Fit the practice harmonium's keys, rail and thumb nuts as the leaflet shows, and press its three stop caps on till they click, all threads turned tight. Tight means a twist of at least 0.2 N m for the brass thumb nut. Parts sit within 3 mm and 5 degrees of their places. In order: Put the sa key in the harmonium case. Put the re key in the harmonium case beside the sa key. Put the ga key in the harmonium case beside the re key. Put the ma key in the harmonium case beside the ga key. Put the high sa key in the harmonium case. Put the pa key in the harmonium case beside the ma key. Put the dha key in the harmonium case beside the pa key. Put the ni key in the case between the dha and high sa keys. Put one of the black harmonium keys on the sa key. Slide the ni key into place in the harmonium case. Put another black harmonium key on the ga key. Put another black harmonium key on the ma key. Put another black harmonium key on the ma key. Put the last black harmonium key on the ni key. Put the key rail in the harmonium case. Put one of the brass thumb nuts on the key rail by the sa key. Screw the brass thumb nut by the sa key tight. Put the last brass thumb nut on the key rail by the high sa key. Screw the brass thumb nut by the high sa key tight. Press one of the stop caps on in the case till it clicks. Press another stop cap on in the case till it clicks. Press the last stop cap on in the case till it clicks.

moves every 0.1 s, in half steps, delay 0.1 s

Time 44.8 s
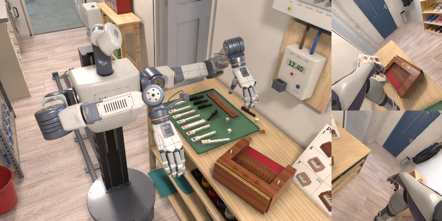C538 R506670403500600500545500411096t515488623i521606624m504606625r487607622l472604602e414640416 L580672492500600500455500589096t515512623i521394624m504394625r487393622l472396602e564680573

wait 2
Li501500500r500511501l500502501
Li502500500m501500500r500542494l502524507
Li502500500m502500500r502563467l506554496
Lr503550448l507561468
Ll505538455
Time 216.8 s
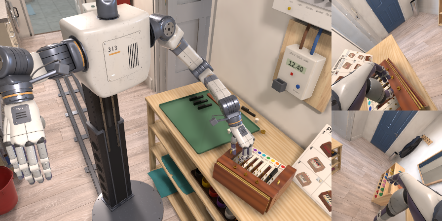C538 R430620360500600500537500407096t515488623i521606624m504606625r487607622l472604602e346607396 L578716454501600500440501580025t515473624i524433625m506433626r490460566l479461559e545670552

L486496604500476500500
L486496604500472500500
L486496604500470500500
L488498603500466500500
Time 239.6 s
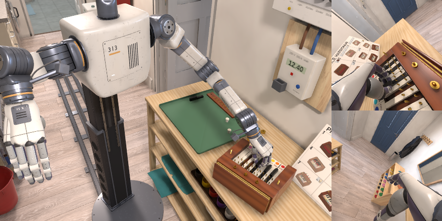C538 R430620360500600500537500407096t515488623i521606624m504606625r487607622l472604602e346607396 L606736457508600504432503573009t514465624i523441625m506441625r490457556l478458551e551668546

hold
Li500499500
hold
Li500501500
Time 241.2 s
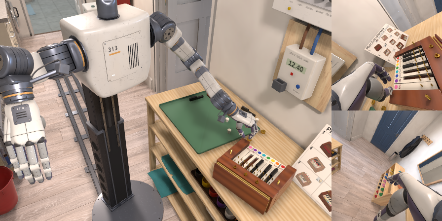C538 R430620360500600500537500407096t515488623i521606624m504606625r487607622l472604602e346607396 L594720488525597499407525527014t515468624i523439625m506438625r490460566l479461559e531667574

L447508631501430468500e375528516
L448514633504430471500e385524501
L451520630505430479500e402522490
L451528630505430485500e416518483
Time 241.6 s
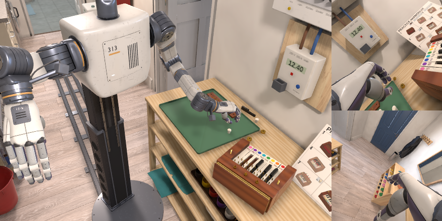C538 R430620360500600500537500407096t515488623i521606624m504606625r487607622l472604602e346607396 L584720516544589514413546481014t515468624i523439625m506438625r490460566l479461560e505672578

L454536631504430494500e430516480
L454540633500428500500e440514478
L454544633494428507500e449512479
L453548636486428509500e454508481
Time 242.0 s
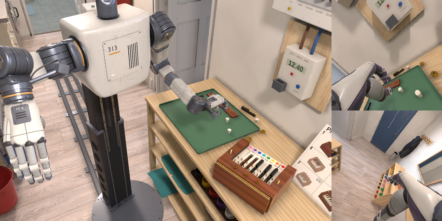C538 R430620360500600500537500407096t515488623i521606624m504606625r487607622l472604602e346607396 L575726543536586536434551444014t515468624i523439625m506438625r490460566l479461560e490675575

L454548637481428512500e462506485
L455548639475428512500e470504488
L454548642468428510500e476502492
L453546640464428507500e490488514
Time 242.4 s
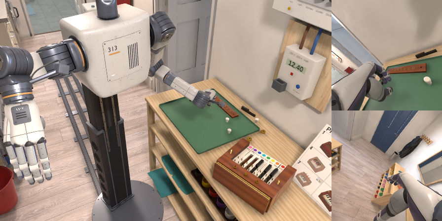C538 R430620360500600500537500407096t515488623i521606624m504606625r487607622l472604602e346607396 L565736571512593536468538413014t515468624i523439625m506438625r490460566l479461560e482676573

L453542640465430503500e500484522
L455534639467432498500e502488516
L456530626473436495500e503496507
L461522605481446495500e510498505
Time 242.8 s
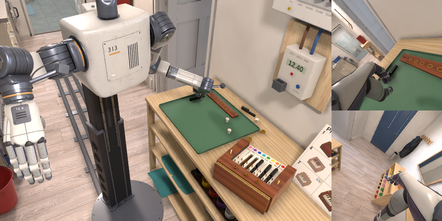C538 R430620360500600500537500407096t515488623i521606624m504606625r487607622l472604602e346607396 L555745599497599513515513402014t515468624i523439625m506438625r490460566l479461560e481674575

L472514577490460495500e512500504
L482508548497476497500e510500503
L493504522499488498500
hold
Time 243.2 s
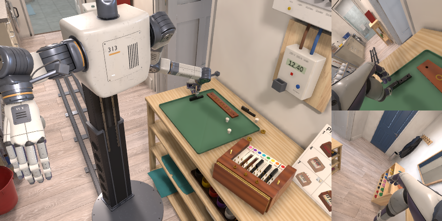C538 R430620360500600500537500407096t515488623i521606624m504606625r487607622l472604602e346607396 L548748616499600502544503410014t515468624i523439625m506438625r490460566l479461560e483673576

L499500503
hold
hold
L502514499t500506500i500494500m500495500
L503528501
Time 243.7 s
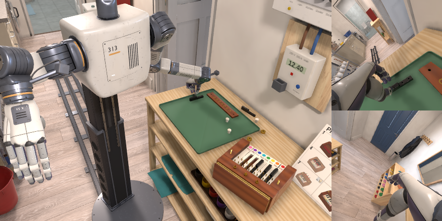C538 R430620360500600500537500407096t515488623i521606624m504606625r487607622l472604602e346607396 L548749617499600502545502411014t515468624i523439625m506438625r490460566l479461560e483673576

L503536501
L503532501
L500528500
L500524500
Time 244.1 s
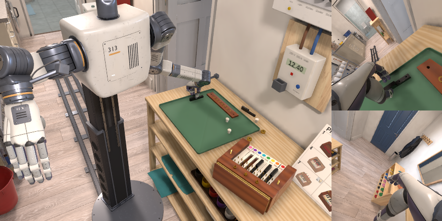C538 R430620360500600500537500407096t515488623i521606624m504606625r487607622l472604602e346607396 L548755617499600502545502411025t515473624i523433625m506433625r490460566l479461560e486675575

hold
L500504500
L500500500501500502500
hold
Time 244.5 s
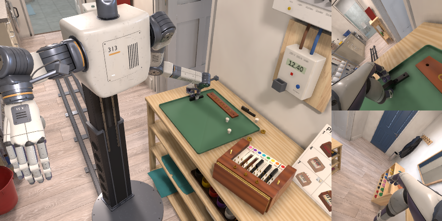C538 R430620360500600500537500407096t515488623i521606624m504606625r487607622l472604602e346607396 L548758617499600502545502411025t515473624i523433625m506433625r490460566l479461560e487676574

hold
Lt500495500i500504500m500505500
hold
Li500504500m500505500
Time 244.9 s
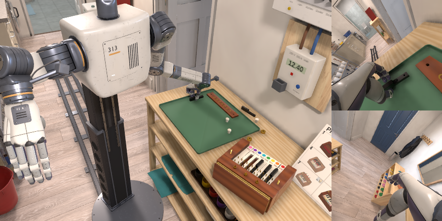C538 R430620360500600500537500407096t515488623i521606624m504606625r487607622l472604602e346607396 L548758617498600503545503411023t515473624i523434625m506434625r490460566l479461560e487676574

Lt500496500i500504500m500505500
Li500504500m500505500
Lt500497500i500504500m500505500
Li500504500
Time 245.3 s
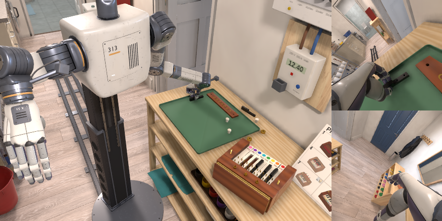C538 R430620360500600500537500407096t515488623i521606624m504606625r487607622l472604602e346607396 L548758617498600503545503411012t515467624i523439625m506441626r490460566l479461560e487676574

Lt500501500i500504500m500500499
Lt500497499i500501500m500502499
Lt501490497i500503499m500505498r500500498l500500499
Lt501483495i499505498m500508497r500500497l501500497
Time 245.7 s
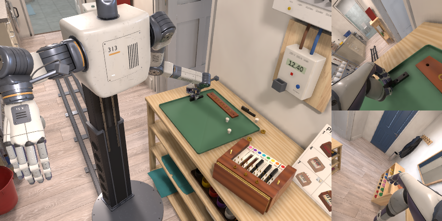C538 R430620360500600500537500407096t515488623i521606624m504606625r487607622l472604602e346607396 L548758617498600503545503411011t515468624i524442626m506443625r490460566l479461560e487676574

Lt501482494i499507497m499509496
L500492500m499509496r500500497l501499497
L500478500i499508497m499510496r500500497
L500450496500504500500l500500498
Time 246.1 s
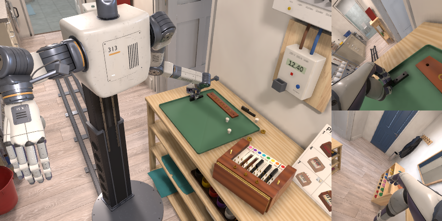C538 R430620360500600500537500407096t515488623i521606624m504606625r487607622l472604602e346607396 L548757617498600502545503411008t515465624i524442625m506443625r490460563l479461557e487676574

L503416486500508500500r500500497l500500498e465476522
L511390466500518500500e458468529
L520374441500532500500r500499497l500499498e458466531
L530378411500546500500e464468529
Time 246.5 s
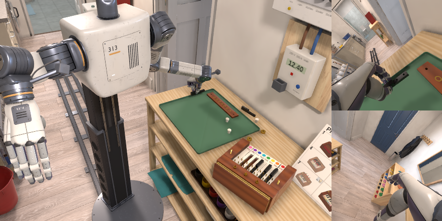C538 R430620360500600500537500407096t515488623i521606624m504606625r487607622l472604602e346607396 L550742614499600503540503408007t515466624i524443625m506444626r490460559l479460554e481672578

L540388386500560500500e477468528
L544418370498568501500t502483494r500499499l500499498e495472526
L545454365498572501500e511480524
L546480363497574499500e525488520
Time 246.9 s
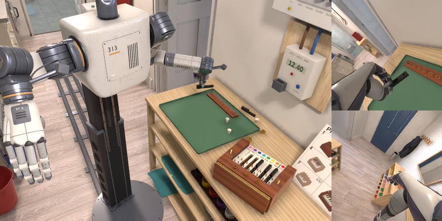C538 R430620360500600500537500407096t515488623i521606624m504606625r487607622l472604602e346607396 L557719593500600504502504400007t515466624i524443625m506444626r490459557l478459552e476665583

L546496363497572499500r499499499e539494517
L548500362497574499500e553496514
L548500362497574499500e562500511
L546500363497572499500e571502507
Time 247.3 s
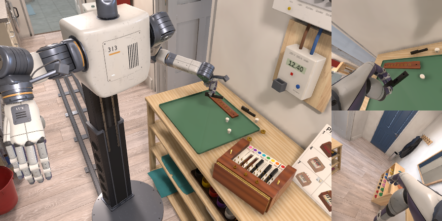C538 R430620360500600500537500407096t515488623i521606624m504606625r487607622l472604602e346607396 L566717565502600502452503412007t516466624i524443625m506444626r490458556l478459551e483664587

L546500363497572499500e581502503
L548502362498574501500e591500497
L547502364498574501500e595500490
L547500364497574499500e599498484
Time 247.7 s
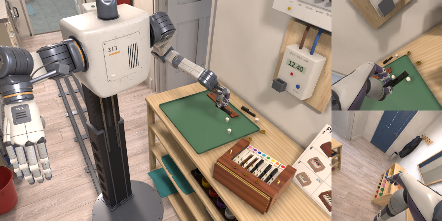C538 R430620360500600500537500407096t515488623i521606624m504606625r487607622l472604602e346607396 L576717536503600501415503447007t516466624i524443625m506444626r490458556l478459551e500664588

L548500362497574499500e602496476
L549500364497572499500e606494468
L548500362498574501500
L549502364496574501500
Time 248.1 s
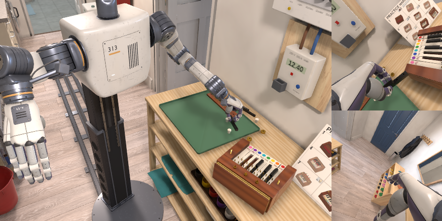C538 R430620360500600500537500407096t515488623i521606624m504606625r487607622l472604602e346607396 L585717508503600499400503496007t516466624i524443625m506444626r490458556l478459551e521664583

L550502363496574501500
L546510369496570500500
L545524376497566499500
L539540395497556499500
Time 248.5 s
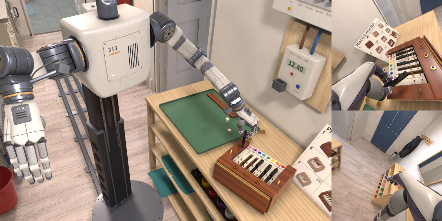C538 R430620360500600500537500407096t515488623i521606624m504606625r487607622l472604602e346607396 L595718481501600497411502546007t516466624i524443625m506444626r490458556l478459551e541663571

L530548422498542501500
L519546450496526501500
L510534475496512500500
L503520492497504499500m499510495r500499499
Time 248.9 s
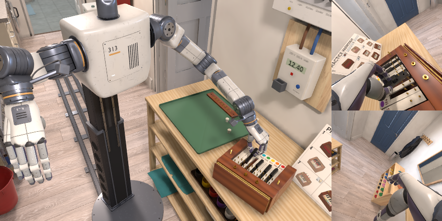C538 R430620360500600500537500407096t515488623i521606624m504606625r487607622l472604602e346607396 L601727464499600497430501571007t516466624i524443625m506444626r490458556l478459551e550664557

hold
hold
hold
L502502499
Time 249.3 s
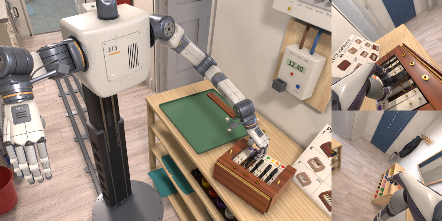C538 R430620360500600500537500407096t515488623i521606624m504606625r487607622l472604602e346607396 L601730463499600496431502573007t516466624i524443625m506444626r490457556l478459551e549665556

L504504500501504497500
L507506502502510495500
L507506502502508495500
L503508501
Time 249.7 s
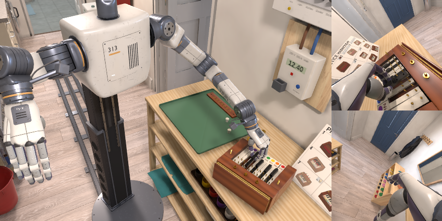C538 R430620360500600500537500407096t515488623i521606624m504606625r487607622l472604602e346607396 L602731463502600497434503575007t516466624i524443625m506444626r490457556l478459551e550665555

L499510498
L497510499
L497510497505502496500
L497510497508502493500
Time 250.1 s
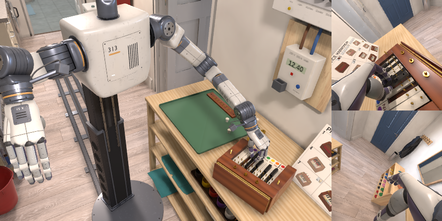C538 R430620360500600500537500407096t515488623i521606624m504606625r487607622l472604602e346607396 L602733463502600498435503576007t516466624i524443625m506444626r490457556l478459551e550665555

L497506497509500490500
L497504499509498490500
L497506499506500493500
L499508498
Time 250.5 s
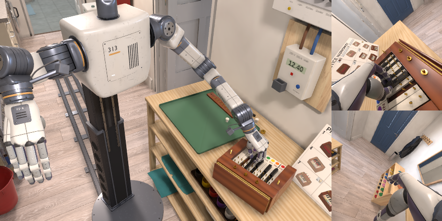C538 R430620360500600500537500407096t515488623i521606624m504606625r487607622l472604602e346607396 L601734463509600504435502576007t516466624i524443625m506444626r490457556l478459551e548667553

L502510499
L500512500
hold
hold
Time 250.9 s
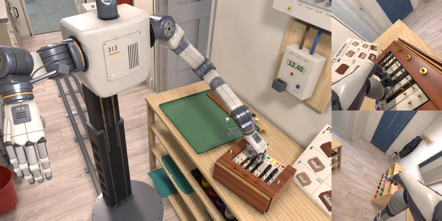C538 R430620360500600500537500407096t515488623i521606624m504606625r487607622l472604602e346607396 L602736463509599504435503576007t516466624i524443625m506444625r490457556l478459551e548668552

L500500500
Lt501484494i498507497m499510494
hold
hold
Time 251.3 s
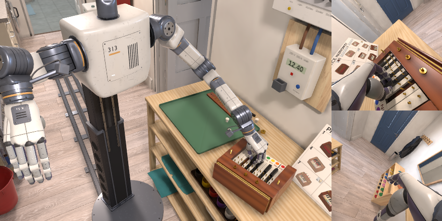C538 R430620360500600500537500407096t515488623i521606624m504606625r487607622l472604602e346607396 L602736463509599504435502576007t516466624i524443625m506444625r490457556l478459551e548668552

hold
hold
Lt501489497i499504499m500506497
Lt500497500i500501500m500502500
Lt500502500i500499500m500499500
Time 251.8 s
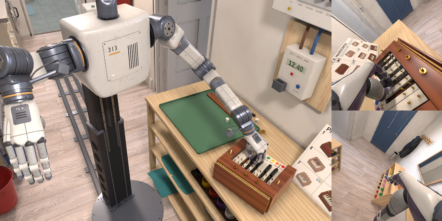C538 R430620360500600500537500407096t515488623i521606624m504606625r487607622l472604602e346607396 L601736462509600504436502576008t516466624i523443625m505444625r490457556l478459551e548668552

Li500498500m500498500
hold
Lm500499500
hold
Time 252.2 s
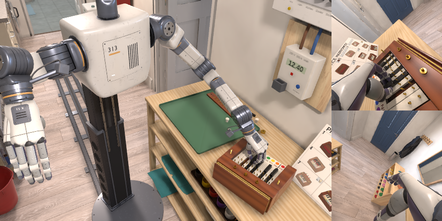C538 R430620360500600500537500407096t515488623i521606624m504606625r487607622l472604602e346607396 L602736463509599504435502576012t516469624i523441625m505443625r490457556l478459551e548668552

L500500500
L500494500
L501480502
L502460510500498500500
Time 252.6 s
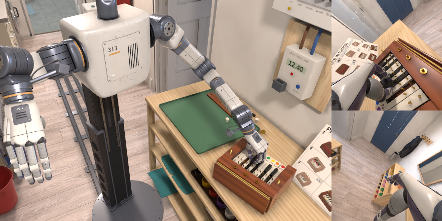C538 R430620360500600500537500407096t515488623i521606624m504606625r487607622l472604602e346607396 L602735463509599504436502576012t516468624i523441625m505442625r490457556l478459551e548668552

L506434528500496500500m500499500r500500501
L510422550501494502500t500499500i500499500m500497500r500501502l501502503
L517428579499492503500r500502506l500502505
L520448604499488503500i500499500m501498500r500501504l500501504
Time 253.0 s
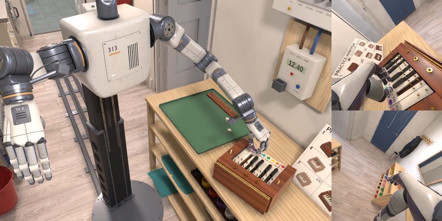C538 R430620360500600500537500407096t515488623i521606624m504606625r487607622l472604602e346607396 L603722470509600505433502574013t516468624i523440625m505440625r490458557l479460552e550662559

L525474621499484503500t499500500i500499500m501499500r500503504l500501505
L526492629499480503500r500502504
L528504635499476503500l501500504
L528510635496472501500l501500502
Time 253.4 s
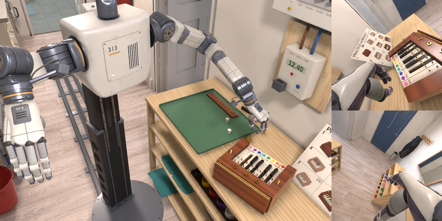C538 R430620360500600500537500407096t515488623i521606624m504606625r487607622l472604602e346607396 L608717495507600504424502565014t515468624i523439625m506439625r490461563l478461558e550646577

L528520635496466501500r500499501
L529536637499460503500r500499501
L529566637499456503500r500499501
L528586639498450501500
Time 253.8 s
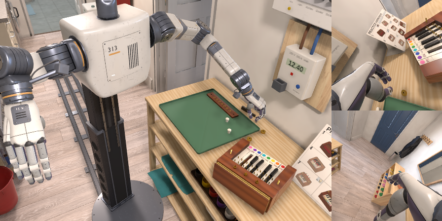C538 R430620360500600500537500407096t515488623i521606624m504606625r487607622l472604602e346607396 L614722523504600503410502544014t515468624i523439625m506439625r490460565l479461560e543638589

L527582637500444500500
L526564636500440500500
L528544635497434499500
L526536636497430499500e469550480
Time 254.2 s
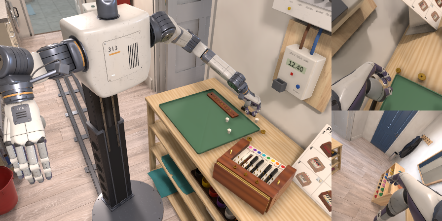C538 R430620360500600500537500407096t515488623i521606624m504606625r487607622l472604602e346607396 L619737551502600503400502506014t515468624i523439625m506439625r490460566l479461560e532649589

L527538631499426498500e485550467
L524546626499428498500
L521546605499438498500
L516536582500450500500
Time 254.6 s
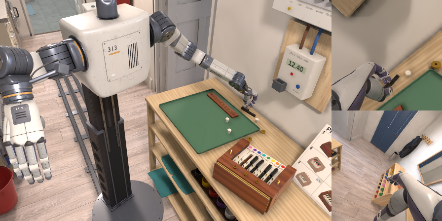C538 R430620360500600500537500407096t515488623i521606624m504606625r487607622l472604602e346607396 L624745578502600501410502457014t515468624i523439625m506439625r490460566l479461560e528659584

L512520549502466499500
L505510524502482499500
L503504507502492499500
hold
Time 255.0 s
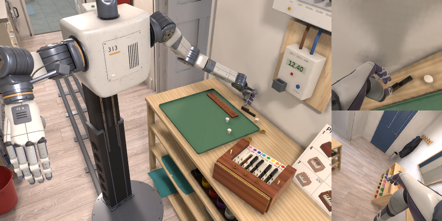C538 R430620360500600500537500407096t515488623i521606624m504606625r487607622l472604602e346607396 L626749588502600502421503439014t515468624i523439625m506439625r490460566l479461560e531664577

hold
hold
hold
hold
L499516498t500506500i500494500m500494500
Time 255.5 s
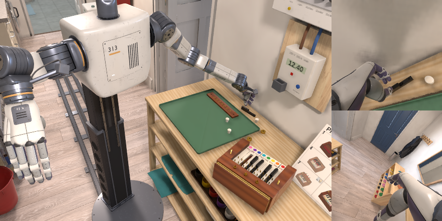C538 R430620360500600500537500407096t515488623i521606624m504606625r487607622l472604602e346607396 L626749588502600502421503438014t515468624i523439625m506439625r490460566l479461560e531664577

L501530497498502501500
L501538497
L502534499
L499532498
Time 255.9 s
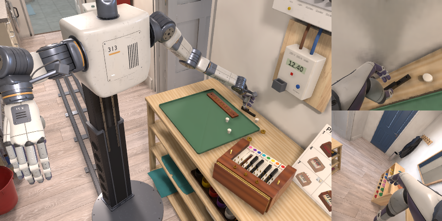C538 R430620360500600500537500407096t515488623i521606624m504606625r487607622l472604602e346607396 L626755587502600501421502439025t515473624i523433625m506433625r490460566l479461560e533666573

L500524500
L500514500
hold
hold
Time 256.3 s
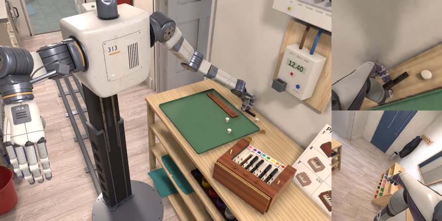C538 R430620360500600500537500407096t515488623i521606624m504606625r487607622l472604602e346607396 L626759587502600501421502439025t515473624i523433625m506433625r490460566l479461560e535667569

hold
Lt500496500i500504500m500505500
hold
Lt500496500i500504500m500505500
Lt500497500i500504500m500505500
Lt500497500i500504500m500505500
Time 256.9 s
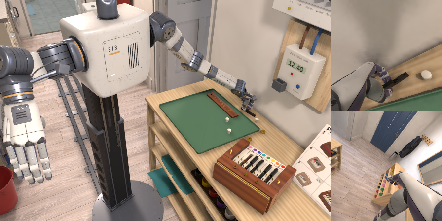C538 R430620360500600500537500407096t515488623i521606624m504606625r487607622l472604602e346607396 L627759587502600501421502439017t515470624i523437625m506438625r490460566l479461560e535667569

Lt500497500i500504500m500505500
Lt500497500i500504500m500505500
Lt500501500i500504500m499500500
Li500503500m500499500
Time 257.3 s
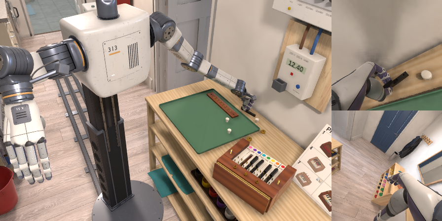C538 R430620360500600500537500407096t515488623i521606624m504606625r487607622l472604602e346607396 L627759587502600501421502439010t515467624i524441625m507443626r490460566l479461560e535667569

Lt501493498i500502499m500504498
Lt501485496i499503498m500507497r500500497l500500498
Lt502481494i499506497m499509496l501500497
L500492500r500500497
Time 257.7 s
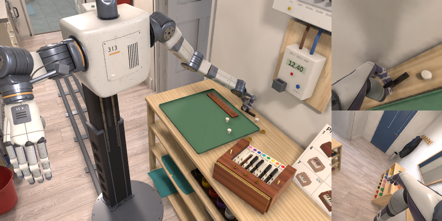C538 R430620360500600500537500407096t515488623i521606624m504606625r487607622l472604602e346607396 L626759587502600501421502439009t515467624i524443625m507444625r490460565l479461559e535667569

L500478500t501484495i499508497r500500497l501499497
L500448496500502500500t501485495
L496412484500508500500r500500497l500500498
L490384463500522500500r500499497l500500498e460444586
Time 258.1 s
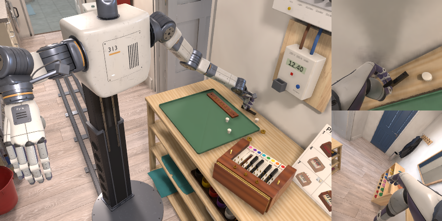C538 R430620360500600500537500407096t515488623i521606624m504606625r487607622l472604602e346607396 L627754587502600501421502439008t515466624i524443625m506444625r490460561l479460555e533666573

L481376434500540500500e463428589
L475418400498558501500r500499498l500499498e476440565
L469494375498570501500e491470527
L467540363498576501500
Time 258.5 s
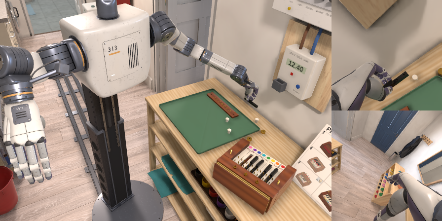C538 R430620360500600500537500407096t515488623i521606624m504606625r487607622l472604602e346607396 L623732575503600501408503461008t515466624i524443625m506444625r490459558l479460553e526654589

L467532358498576501500r499499499l500499499
L467484356496572501500
L463426358496566501500
L462398356498560501500r500499499l500499499e560410518
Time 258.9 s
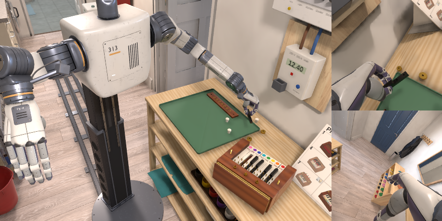C538 R430620360500600500537500407096t515488623i521606624m504606625r487607622l472604602e346607396 L617736546502600499401502512008t515466624i524443625m506444625r490458557l478459552e529650590

L461404354498554501500e568422500
L463436353498546501500e571450477
L466470355496540501500e565488458
L467492356497534503500e551526444
